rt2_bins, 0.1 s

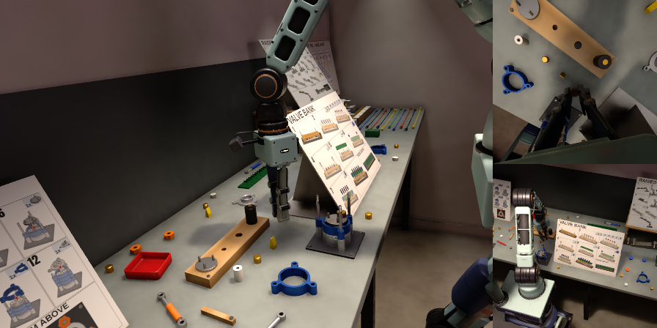R 465 112 74, 1 0 -100, 76 -64 0, 16. Base. Camera 167 706 411, 50 -80 -31, -86 -49 -12

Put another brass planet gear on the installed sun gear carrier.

0 125 128 138 128 128 102 255 128 128 128
